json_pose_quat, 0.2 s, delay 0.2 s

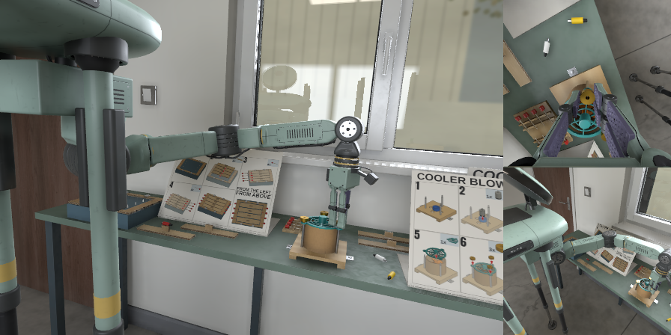R 530 -532 856, 0 0 -100, -91 42 0, 22. Base. Camera -302 -538 1114, 94 30 -16, 32 -95 6
{"arm": {"position": [0.530, -0.532, 0.856], "rotation": [0.000, 0.538, -0.843, 0.000], "gripper": 0.022}, "base": [0.000, 0.000, 0.000]}

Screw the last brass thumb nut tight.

{"arm": {"position": [0.530, -0.531, 0.855], "rotation": [0.001, 0.096, -0.995, -0.001], "gripper": 0.015}}
